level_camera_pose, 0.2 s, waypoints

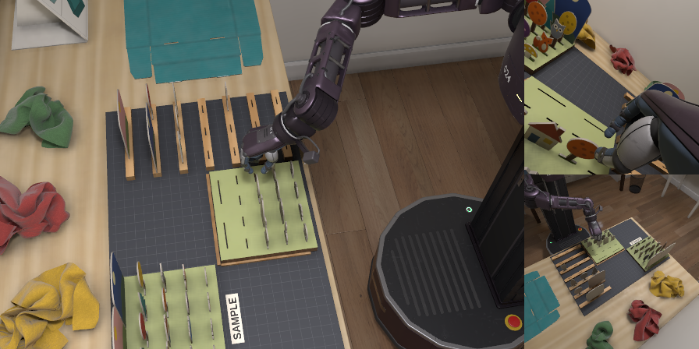R -10 1086 741, -6 100 -1, -100 -6 -2, 7, tips 13 26 104, 13 53 105, 5 37 62, -9 34 55, -18 33 50. Base. Camera 1206, 0 83 56, 100 0 0
R498772435494600499400494498007t500500500i500500500m500500500r500500500l500500500 B500500500

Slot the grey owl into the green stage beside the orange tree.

R495769445494600499400494494007t500500501
